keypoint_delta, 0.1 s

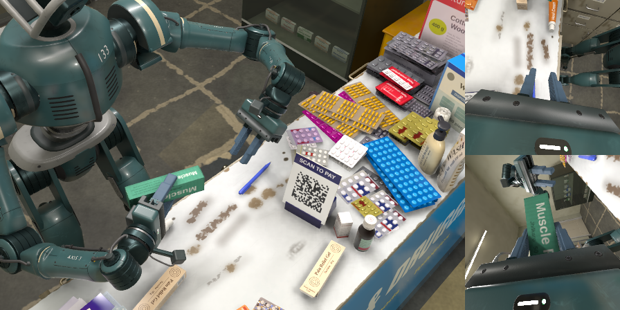R -102 881 725, 38 -5 92, -2 100 6, 47. L 47 923 866, -48 79 -38, -63 -2 77, 27. Base. Camera 1955, 2 73 68, 100 -3 0

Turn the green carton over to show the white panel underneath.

R474481467517496488516486495 L517509521513513505533513498 B500500500
